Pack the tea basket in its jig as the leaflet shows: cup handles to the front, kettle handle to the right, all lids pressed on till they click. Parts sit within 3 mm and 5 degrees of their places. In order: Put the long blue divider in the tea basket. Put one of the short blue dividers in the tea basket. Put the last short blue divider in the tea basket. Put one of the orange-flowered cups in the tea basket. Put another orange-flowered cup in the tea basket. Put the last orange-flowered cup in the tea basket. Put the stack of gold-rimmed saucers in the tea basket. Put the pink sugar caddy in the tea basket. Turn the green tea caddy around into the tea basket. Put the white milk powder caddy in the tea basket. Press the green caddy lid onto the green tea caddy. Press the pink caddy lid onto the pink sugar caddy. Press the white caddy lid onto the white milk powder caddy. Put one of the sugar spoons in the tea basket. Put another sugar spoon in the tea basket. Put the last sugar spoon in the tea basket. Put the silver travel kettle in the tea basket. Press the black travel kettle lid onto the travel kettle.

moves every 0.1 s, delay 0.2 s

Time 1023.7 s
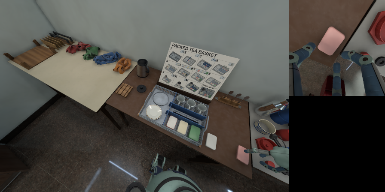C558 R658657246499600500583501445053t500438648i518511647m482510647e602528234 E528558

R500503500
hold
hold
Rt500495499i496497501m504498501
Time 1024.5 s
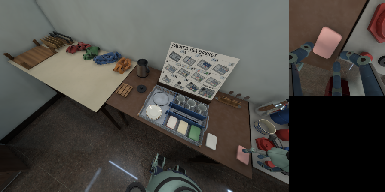C558 R658659245500600500582500443052t500431647i514508648m485509648e604530235 E528558

Rt500495500i495497499m505497499
Rm503498499
hold
hold
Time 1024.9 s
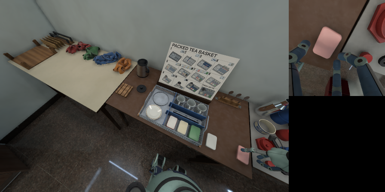C558 R658659245500600500582500443048t500425647i509505647m491505647e604530235 E528558

R500507500
R500514500500501500500
R500519501
R500521501
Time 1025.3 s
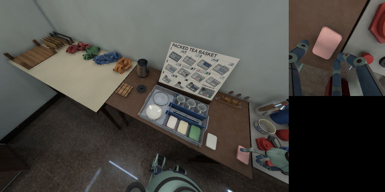C558 R658662245500600500582500443047t500425647i509505647m491505647e606531235 E528558

R499519500
R499513500
R500506500
R500502500
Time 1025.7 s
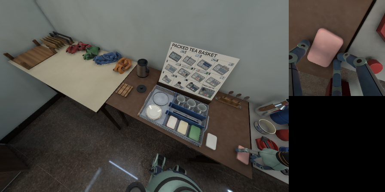C558 R658670245500600500582500442047t500425647i509505647m491505647e609536237 E528558

hold
hold
Rt500508501
Rt500516503
